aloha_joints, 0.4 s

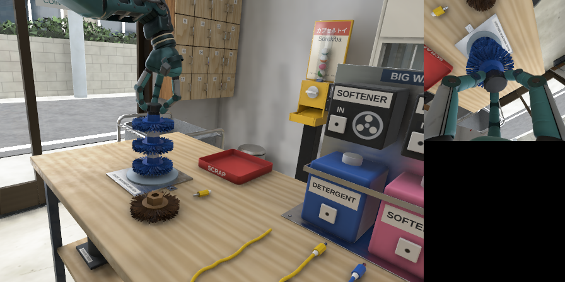R joints -20 49 44 -26 -89 -99, 599 171 214, -11 21 -97, -46 86 24, 39, tips 0 -26 152, 25 15 152, -24 14 152. Torso joints 842. Base. Camera 182 -497 366, 66 69 -30, 73 -68 7
[-0.344, 0.850, 0.770, -0.454, -1.546, -1.724, 0.26, 0.000, -0.026, 0.152, 0.025, 0.015, 0.152, -0.024, 0.014, 0.152, 0.842, 0.000, 0.000, 0.000]

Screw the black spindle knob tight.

[-0.340, 0.927, 0.610, -0.349, -1.833, -0.884, 0.16, 0.000, -0.001, 0.139, -0.008, -0.004, 0.132, 0.007, -0.004, 0.132, 0.842, 0.000, 0.000, 0.000]
